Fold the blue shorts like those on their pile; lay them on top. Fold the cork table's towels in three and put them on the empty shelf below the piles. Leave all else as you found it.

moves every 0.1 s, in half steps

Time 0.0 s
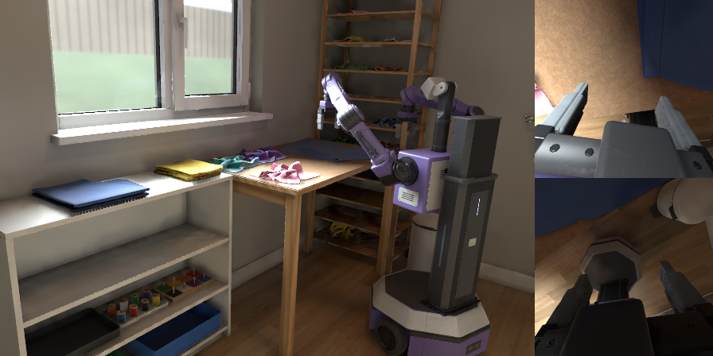C515 R689590809500600500586500551094e769559799 L584577773500600500586500551094e594554696

hold
R500498500 L500498500
R500492500e500492500 L500492500e500492500
R500482500e500482500 L500482500e500482500
R500472500e500472500 L500472500e498472499
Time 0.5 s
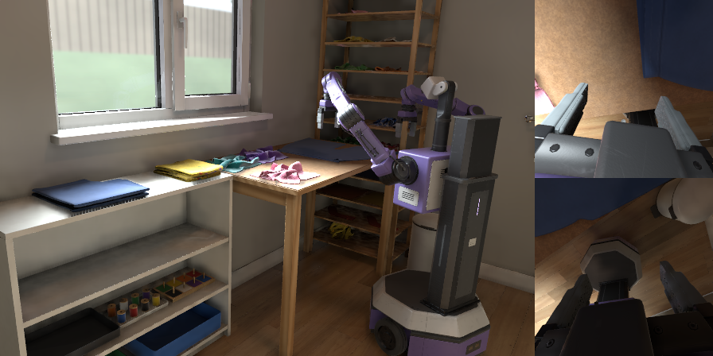C515 R689588809500600500586500551094e769558798 L584576773500600500586500551094e594553696

R500464500e500464500 L501464498e498464499
R500456500e500456500 L500456500e500456500
R500448500e499450497 L500446500e504450502
R501442498e499448497 L500442500e507446503
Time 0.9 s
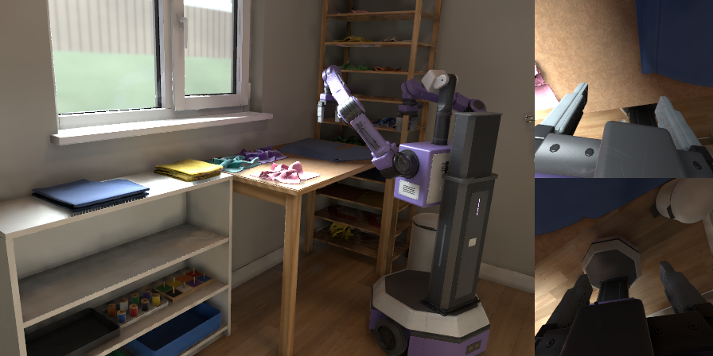C515 R689581809500600500586500551094e769550798 L584568773500600500586500551094e594545696

R501444498e499448497 L500444500e505448502
R500446500e499450497 L500446500e504450502
R500452500e500452500 L500452500e500454500
R500454500e500454500 L500454500e498454499
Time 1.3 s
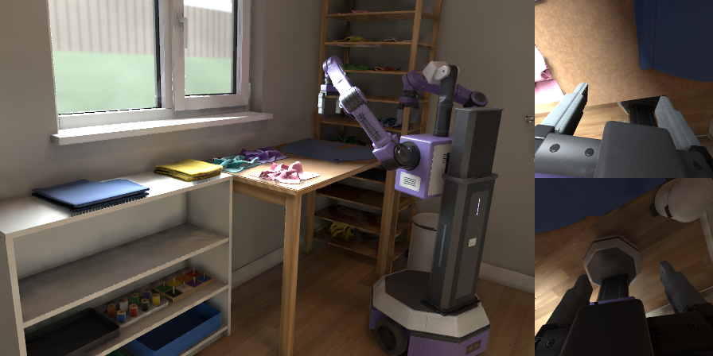C515 R689570809500600500586500551094e769540798 L584557773500600500586500551094e595535697

R500454500e500452500 L500454500e498452499
R500450500e500450500 L501450498e500450500
R500452500e500452500 L501452498e498452499
R500450500e500452500 L500450500e500452500
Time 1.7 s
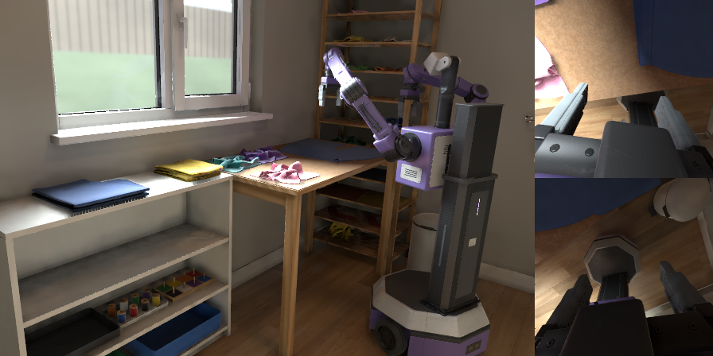C515 R689561808500600500586500551094e769531798 L584548773500600500586500551094e595526696

R500454500e500452500 L500452500e500452500
R500454500e500452500 L500454500e500452500
R500452500e500452500 L500452500e500452500
R500452500e500452500 L500452500e500452500
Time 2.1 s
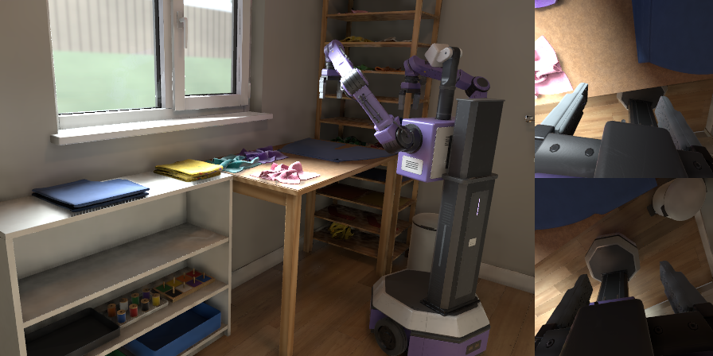C515 R689553809500600500586500551094e769522798 L584540773500600500586500551094e595518697

R500452500e502452501 L500452500e500452500
R500452500e500452500 L500454500e500452500
R500452500e500454500 L500454500e498452499
R500452500e500452500 L500452500e500452500
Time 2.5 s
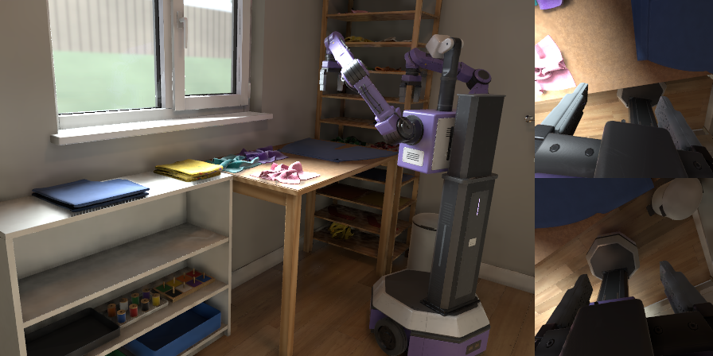C515 R689543809500600500586500551094e769513798 L584531773500600500586500551094e595509697

R500452500e500452500 L500450500e500452500
R500450500e500452500 L500450500e500452500
R501452498e500452500 L500452500e500452500
R501454498e502452501 L500454500e498452499
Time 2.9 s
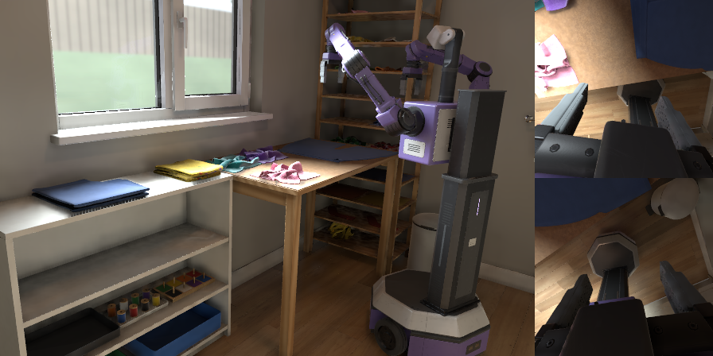C515 R689534809500600500586500551094e769504798 L584522773500600500586500551094e595500697

R500454500e502452501 L500452500e498452499
R500450500e500450500 L501450498e500450500
R500450500e500450500 L501450498e502450501
R500452500e500452500 L500452500e500452500
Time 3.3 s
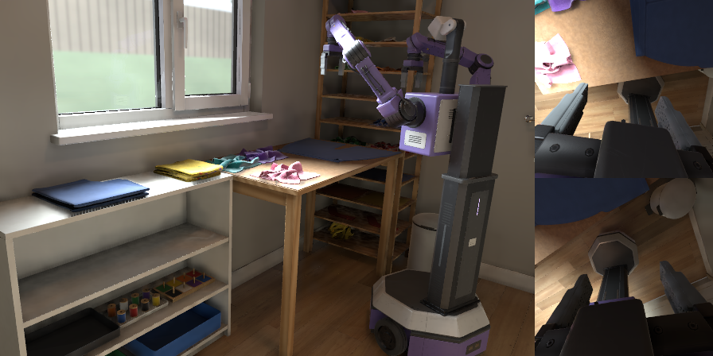C515 R689525808500600500586500551094e769495798 L584512773500600500586500551094e595490696

R500452500e500454500 L500452500e500452500
R500456500e501456503 L500456500e496454498
R500464500e502458505 L500464500e493458497
R500474500e503466503 L500474500e493466497
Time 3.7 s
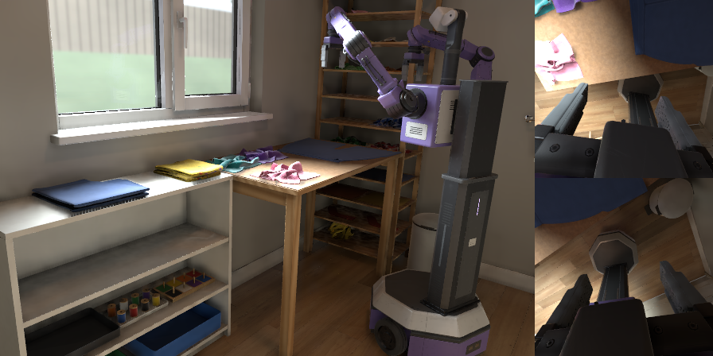C515 R689517809500600500586500551094e769487798 L584504773500600500586500551094e594482696

R500482500e501480503 L500482500e496480498
Re500492500
hold
hold
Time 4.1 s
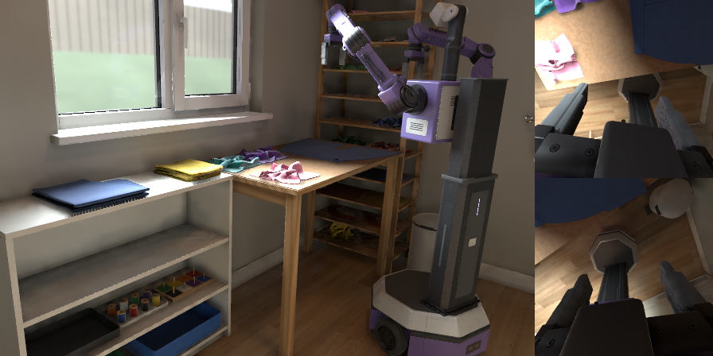C515 R689515809500600500586500551094e769484799 L584502773500600500586500551094e593479696

L501498498500498500500
L492498488501486503500
L486498478504470506500
L479498469505460509500
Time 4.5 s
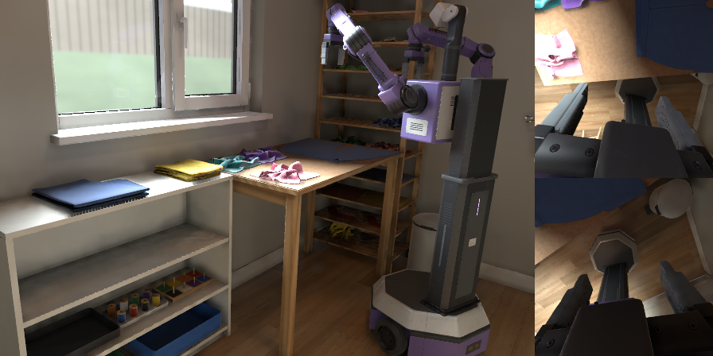C515 R689515809500600500586500551094e769484799 L582502771498600501579501561094e594479694

L478498466505458509500
L478498466503458508500
L479498469503458508500e502496466
L479500469502458510500e501498468
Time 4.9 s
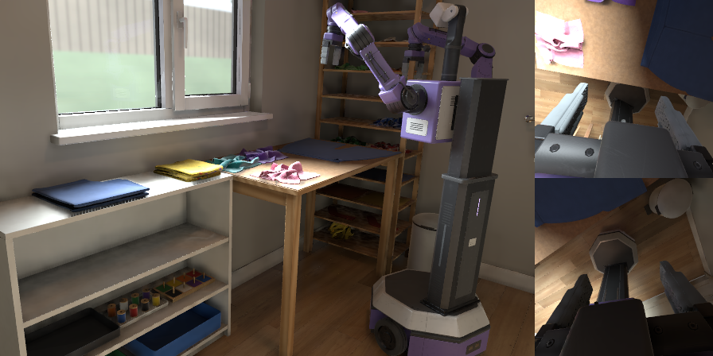C515 R689515809500600500586500551094e769484799 L578502764492600502560503580094e594478687

L477498468504460511500
L478498466504460511500
L478498466505460509500e504500471
L480498467503458508500e498506475
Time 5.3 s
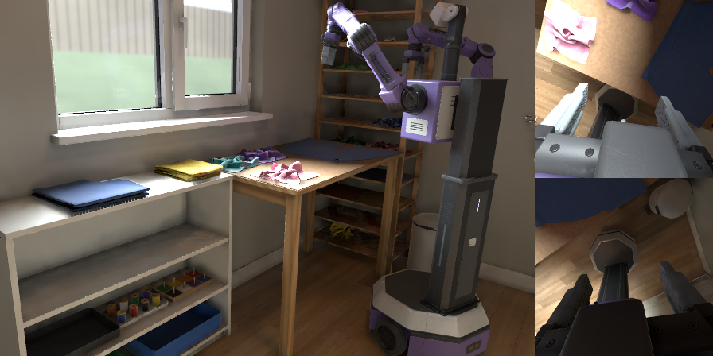C515 R689515808500600500586500551094e769484799 L574502758485599502536504593094e595477680

L478498466503458508500e488514477
R500500500 L478498466503458508500e483518479
L478500466505460509500e480522480
L478498466505460509500e479522482
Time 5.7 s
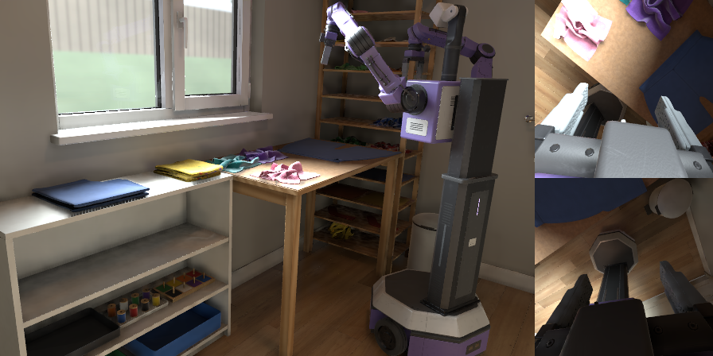C515 R689515809500600500586500551094e769484799 L570502752480598500510502599094e592481676

L480498467502458510500e480520485
L480498467502458510500e484518486
L481500470503462508500e486518487
L486500478502474505500e491514490
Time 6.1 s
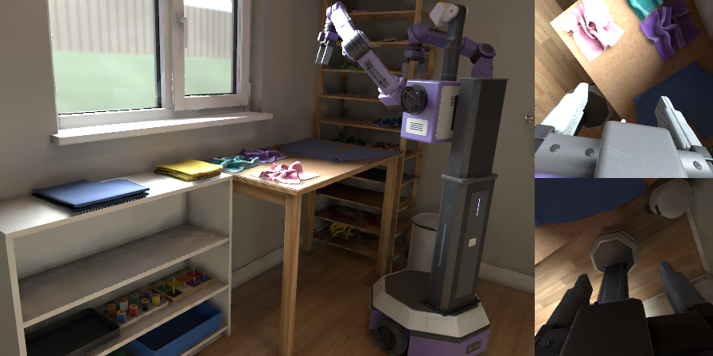C515 R689515809500600500586500551094e769484799 L566502746475597496485500599094e589484673

hold
hold
L502498501500500500500
hold
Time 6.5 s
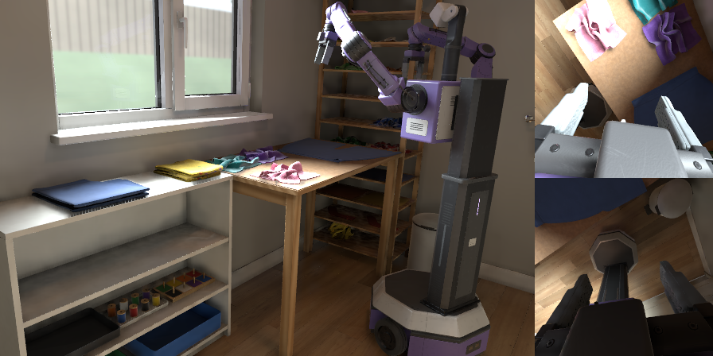C515 R689515809500600500586500551094e769484799 L566501745474597495482500598094e589485673

hold
hold
B500500503
L500500500 B500500512
B500500525
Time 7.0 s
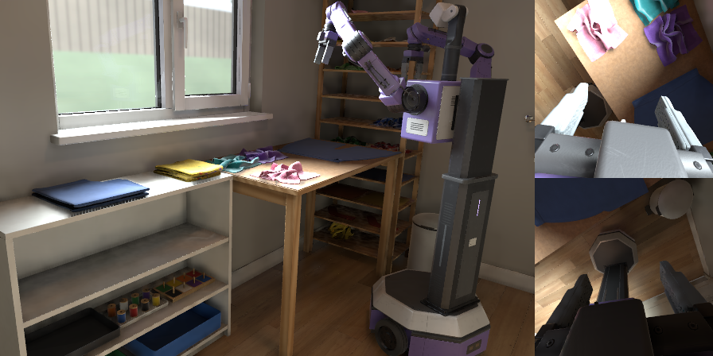C515 R687515808500600500585500553094e768484799 L565501742474597494480500598094e589485671

R498500499 B500500538
L497502497 B500500549
L498502495 B500500559
B500500568
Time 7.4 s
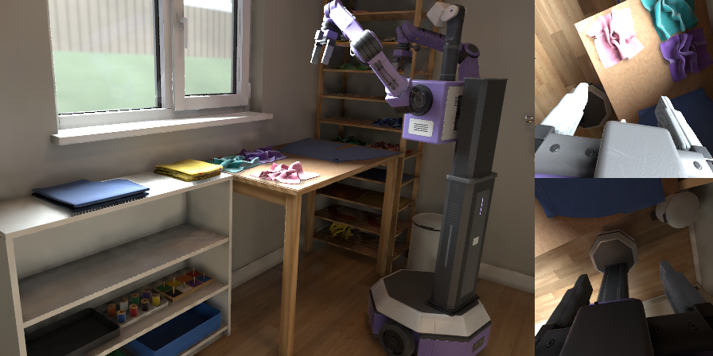C515 R671515805500600500576500565094e754484807 L561502721476597491465500594094e594485656

R498498499 B500500574
L501498498 B500500577
R499500497 L499498497500498500500 B500500579
B500500578
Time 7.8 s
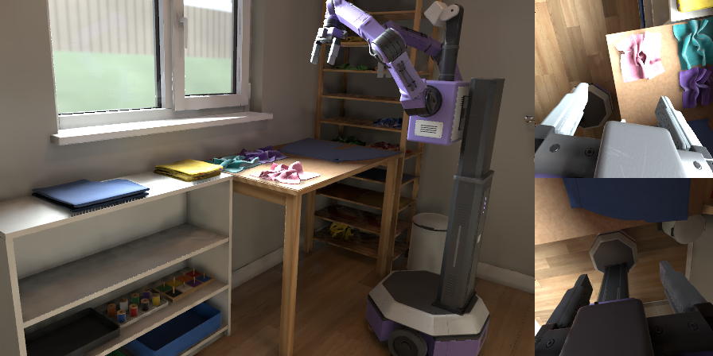C515 R649515795500600500559500581094e730484816 L560502688479597485444500583094e608485633

B500500575
B500500569
B500500562
B500500553
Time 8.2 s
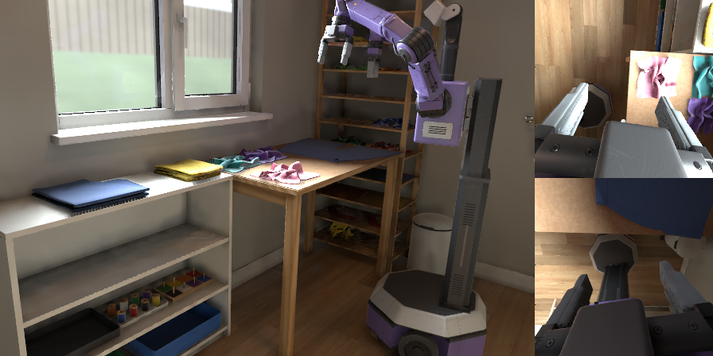C515 R632515782500600500542500591094e706484819 L566501660482597481429500570094e624485615

R501500503 L501500503 B500500542
L500500504 B500500530
R503500503 B500500517
L499498506500502500500 B503500505
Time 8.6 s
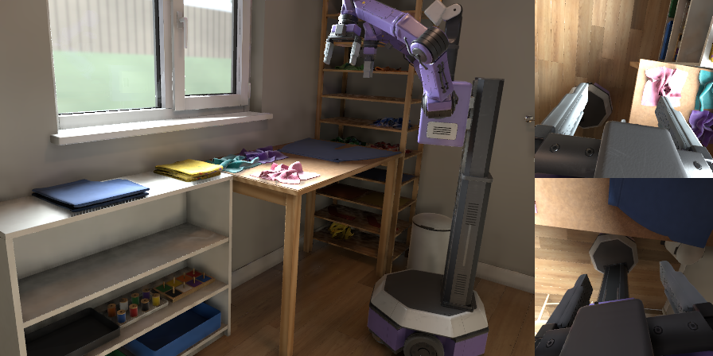C515 R626515776500600500535500594094e695484819 L570502649483597480424500565094e633485608

R503500503 B512500500
L498500504 B525500499
B538500500
B550500500
